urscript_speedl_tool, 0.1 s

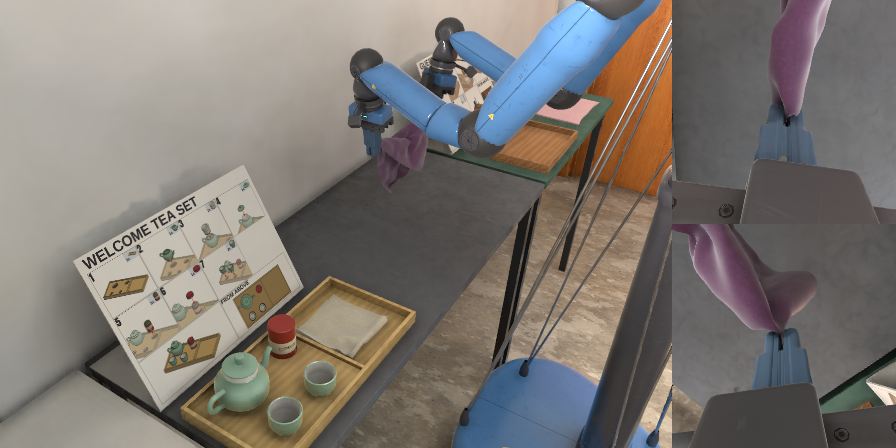R 260 662 1595, -16 98 -12, -41 4 91, 2. L 95 664 1389, 11 98 15, 80 0 -59, 3. Base. Camera 863, 0 54 84, 100 -1 0

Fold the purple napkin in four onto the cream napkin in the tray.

speedl(in_tool([0.079, 0.073, -0.028, 0.11, 0.03, -0.65]), a=5) # right
rq_move(245) # right
speedl(in_tool([-0.084, -0.070, -0.064, -0.02, 0.13, -0.04]), a=5) # left
rq_move(242) # left
set_base([0.000, 0.000, 0.00])
